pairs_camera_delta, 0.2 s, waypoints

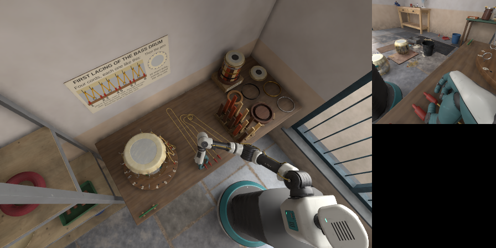R 139 298 1388, 40 62 68, -59 74 -32, 13, tips 18 27 106, 17 66 107, 6 43 74, -10 40 66, -22 39 59. Base. Camera 1405, 3 -38 -92

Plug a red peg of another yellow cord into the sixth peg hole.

position x=-1 y=+6 z=+10 rotation rx=+0.1 ry=+0.0 rz=-0.1 grip=-1 thumb thumb_x=+0 thumb_y=+0 thumb_z=+0 index index_x=+0 index_y=+1 index_z=+0 middle middle_x=+0 middle_y=+0 middle_z=-1 ring ring_x=+0 ring_y=+0 ring_z=+0 little little_x=+1 little_y=+0 little_z=+0 | base forward=-1 left=+0 turn_left=+0.0
